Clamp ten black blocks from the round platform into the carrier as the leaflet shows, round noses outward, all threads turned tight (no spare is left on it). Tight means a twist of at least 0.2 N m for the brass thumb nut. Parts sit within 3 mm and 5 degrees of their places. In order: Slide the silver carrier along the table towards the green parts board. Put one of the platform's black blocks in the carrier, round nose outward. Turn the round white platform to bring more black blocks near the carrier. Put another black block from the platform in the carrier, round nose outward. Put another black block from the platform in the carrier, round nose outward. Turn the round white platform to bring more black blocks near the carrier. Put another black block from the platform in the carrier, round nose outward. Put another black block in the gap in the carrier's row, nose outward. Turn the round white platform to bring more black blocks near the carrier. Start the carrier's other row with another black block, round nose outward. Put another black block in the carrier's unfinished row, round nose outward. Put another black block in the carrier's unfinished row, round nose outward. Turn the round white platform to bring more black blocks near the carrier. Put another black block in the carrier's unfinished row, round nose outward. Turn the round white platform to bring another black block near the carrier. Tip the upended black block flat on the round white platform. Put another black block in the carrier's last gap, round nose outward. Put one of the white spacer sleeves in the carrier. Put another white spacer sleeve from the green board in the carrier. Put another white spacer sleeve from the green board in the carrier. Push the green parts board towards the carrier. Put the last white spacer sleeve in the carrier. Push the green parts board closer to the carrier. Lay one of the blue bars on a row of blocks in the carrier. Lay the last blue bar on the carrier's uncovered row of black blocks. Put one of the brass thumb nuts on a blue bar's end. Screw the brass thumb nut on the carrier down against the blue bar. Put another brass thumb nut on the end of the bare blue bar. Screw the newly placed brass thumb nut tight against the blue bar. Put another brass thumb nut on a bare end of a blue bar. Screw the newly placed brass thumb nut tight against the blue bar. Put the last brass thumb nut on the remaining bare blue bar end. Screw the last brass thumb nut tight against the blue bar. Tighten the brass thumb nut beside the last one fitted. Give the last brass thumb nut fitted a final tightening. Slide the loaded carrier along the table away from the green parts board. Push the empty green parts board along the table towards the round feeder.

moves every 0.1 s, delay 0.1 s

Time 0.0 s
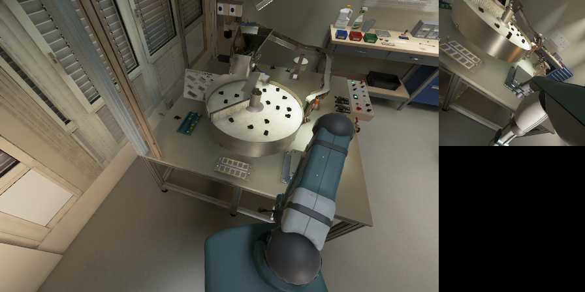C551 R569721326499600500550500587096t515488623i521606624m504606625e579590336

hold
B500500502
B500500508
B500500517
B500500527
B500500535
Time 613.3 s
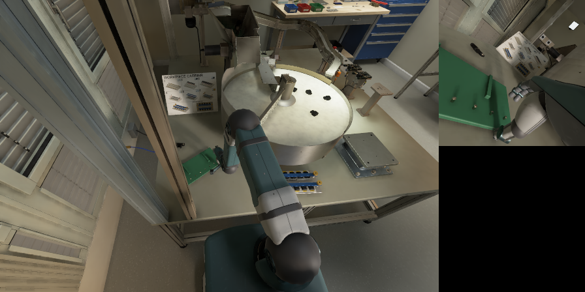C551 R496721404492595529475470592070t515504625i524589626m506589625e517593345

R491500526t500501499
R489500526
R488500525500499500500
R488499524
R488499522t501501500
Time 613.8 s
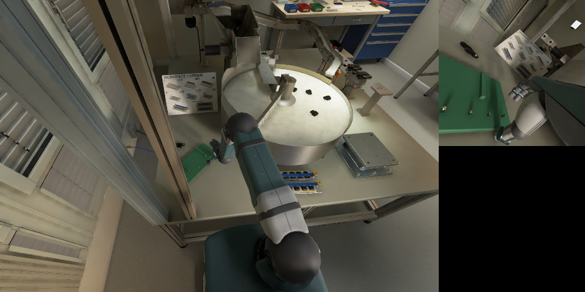C551 R491721417492596528474471592071t515504624i524589626m506589625e516598345

R489499518500499500500
R494498510t501501501
R499495503
R501486500
R500480498501500501500
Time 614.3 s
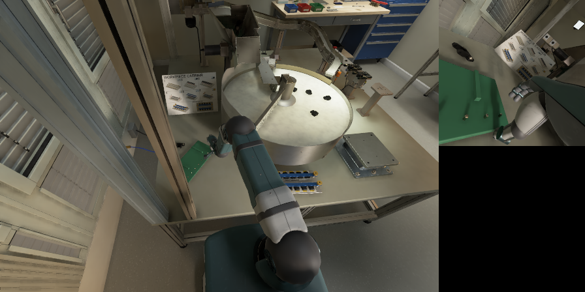C551 R487720425492596528473471592070t515504624i524589626m506589625e515600346

R495481492501500502500
R490487485501500504500
R483493475501500506500t499500500
R477498467501499508500
R472500460502498509500
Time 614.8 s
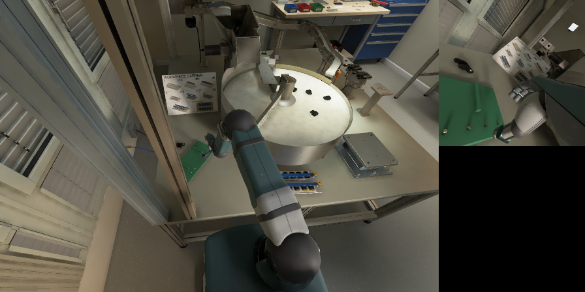C551 R483712419487595530475468591070t516505625i524589626m506589625e513592343

R469501456502498511500
R468501454501497511500
R468501454501497511500
R467501455500496512500
R467501455500496512500
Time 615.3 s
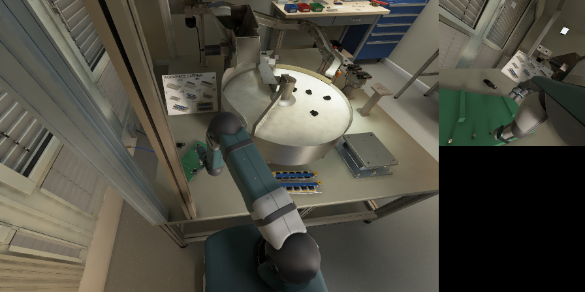C551 R467712397468589532477460589070t515505625i524589626m506589625e502591338

R469501457500495511500
R472501460499495510500
R478501469499496508500
R485501479499497506500
R492501489
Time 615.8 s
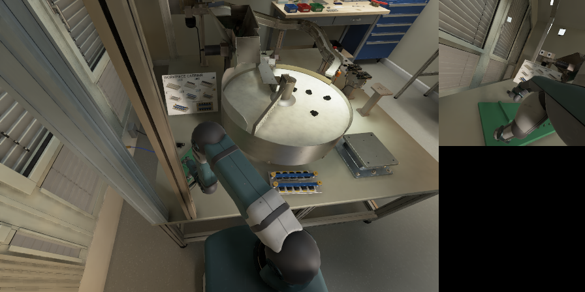C551 R452712376450582528478457588070t515505625i524589626m506589625e491594333

R497500496
hold
hold
R500505498t500505500i500495500m500494500
R501510496t500503500i500499500m500498500
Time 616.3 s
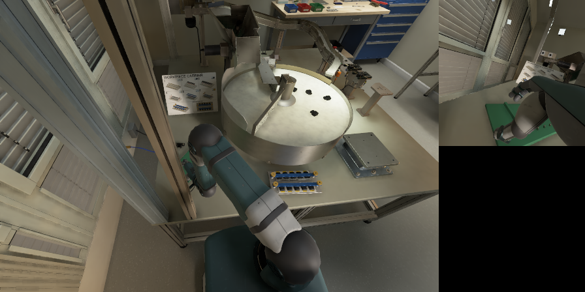C551 R450712373448581527478457587069t515505625i524589626m506589625e489595332

R501515497t501516499i500493500m500492499
R501518499t500503500i500496500m500495500
R501516501t500503500m500495500
R503511503500501500500t500499500i500496500m500497500
R509505506500502500500t501514498i500494499m500494499
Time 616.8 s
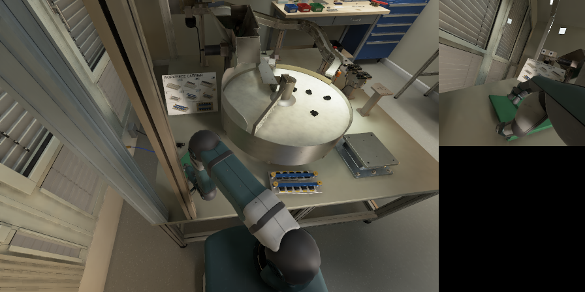C551 R450720373448581527478457587054t515513625i523583626m506581625e488603333

R515501508500504500500t500501500i500497500m500499500
R520500511500505500500t500512498i500494499m500494499
R522500513500505500500t499493501i500501501m500502501
R522500514500505500500t498493500i500501500
R523500515500506500500t498490501
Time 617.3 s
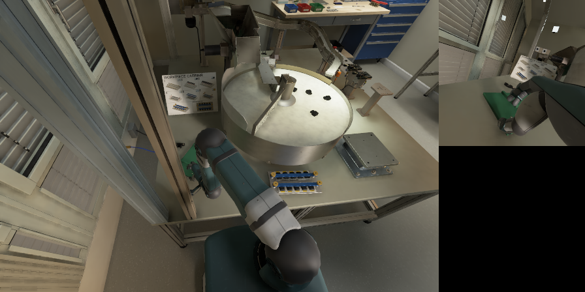C551 R459721378450581531485457589042t516520624i524577625m506577625e493604336

R523500515500506500500t498493500i500501500
R522501515500505500500t498496500
R521501516501505500500
R521501517501505500500
R521501518500505500500t497499500
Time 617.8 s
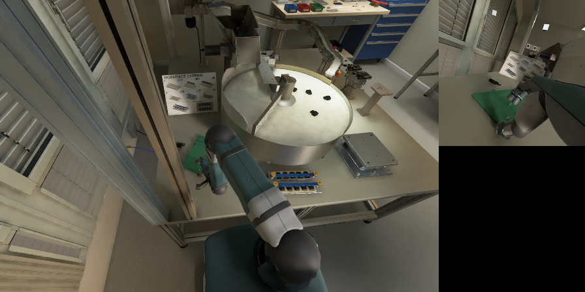C551 R470721386453580536494456590053t517512624i524579626m506579626e500604340

R521501519500505500500t496500500
R520501519500505500500
R519501519500505499500t496501500
R518501519500504499500t496501500
R515500517501504500500t495501500
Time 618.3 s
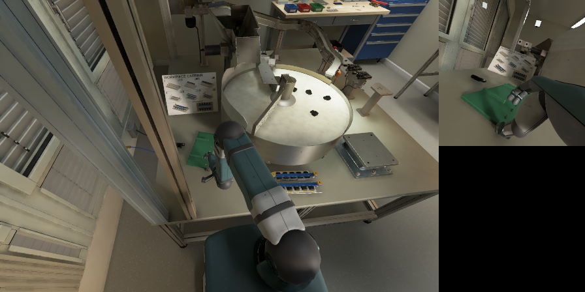C551 R480721395456581539502457590052t516512624i524579626m506579626e507604344

R511500510t496501500
R505497504t497501500
R502491501t498501500
R501484500
R501481500500500500500t502501500
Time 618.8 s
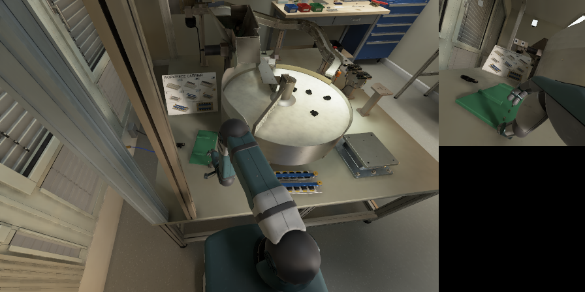C551 R484718398458581541505457590050t512514625i524579626m506579626e511602345

R500482500
R500489500t503500500
R500496500
hold
hold
R499490500t500495500i500505500m500505500
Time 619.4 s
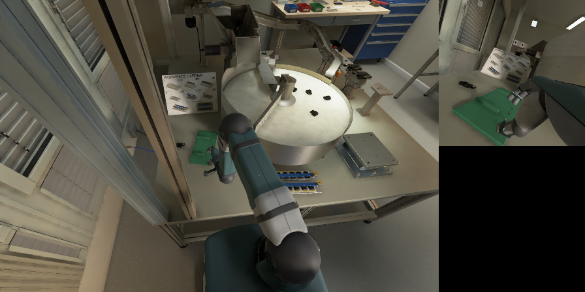C551 R484712398458581541505457590050t515514625i524579626m506579626e511596343

R497480499500499499500
R490474496499497498500
R482475492497495497500
R471475488496492495500
R464475485495490493500
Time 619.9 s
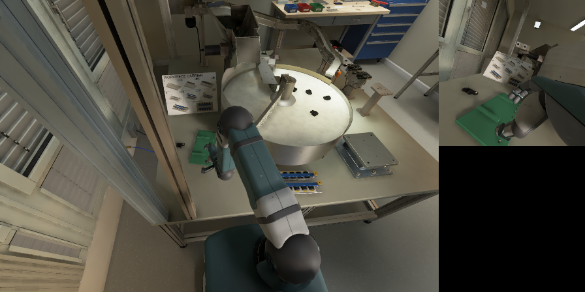C551 R480703397458582538501458591059t515510625i524584626m506584626e510585340

R460475483494489492500
R459476482494489492500
R460476482495489493500
R462477483496489493500
R470482487497491494500
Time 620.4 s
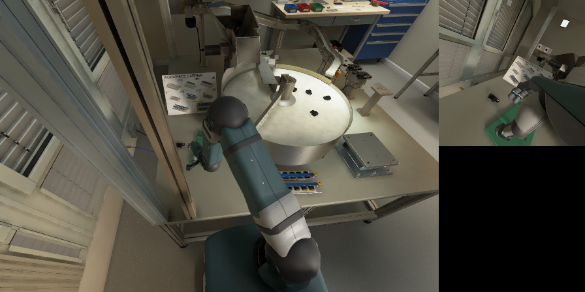C551 R461690388464590523478468592059t515510625i524584626m506584626e503569328

R479487491497494496500
R488494495
hold
R499500499
hold
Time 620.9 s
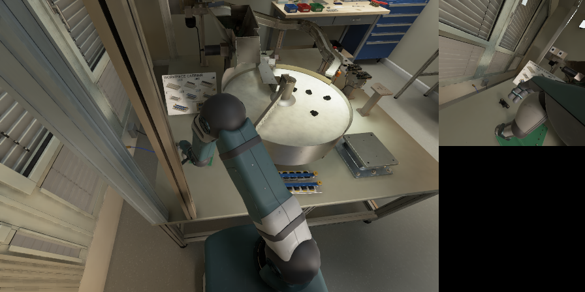C551 R451685384468593516468474591059t515510625i524584626m506584626e500563322

hold
hold
hold
hold
hold
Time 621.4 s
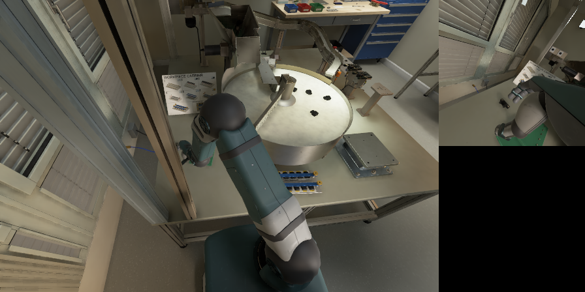C551 R451685384468593516468474591059t515510625i524584626m506584626e500563322

hold
hold
hold
hold
hold
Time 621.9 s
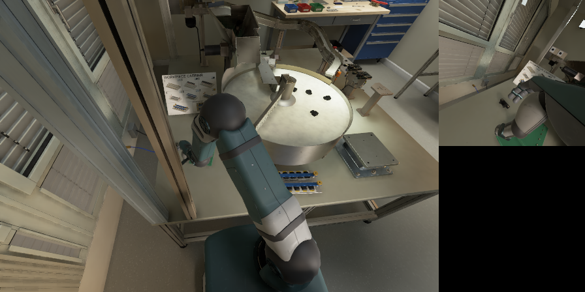C551 R451685384468593516468473591059t515510625i524584626m506584626e500563322

done
